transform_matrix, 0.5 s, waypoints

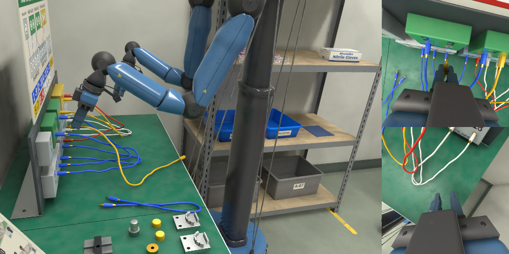R 422 -334 148, 34 30 -89, 67 -74 0, 24. L 593 125 189, 42 0 -91, 0 -100 0, 12. Base. Camera 528 1147 613, -29 -87 -39, -96 28 7
right matrix: 0.661 0.670 0.338 0.422 0.598 -0.743 0.301 -0.334 0.452 0.003 -0.892 0.148; gripper: 0.024
left matrix: 0.906 -0.002 0.423 0.593 -0.003 -1.000 0.002 0.125 0.423 -0.003 -0.906 0.189; gripper: 0.012
base: 0.000 0.000 0.000

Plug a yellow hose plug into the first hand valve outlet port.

right matrix: 0.661 0.670 0.340 0.422 0.598 -0.743 0.301 -0.334 0.454 0.004 -0.891 0.148
left matrix: 0.904 -0.007 0.428 0.614 -0.007 -1.000 -0.001 0.125 0.428 -0.003 -0.904 0.187; gripper: 0.000
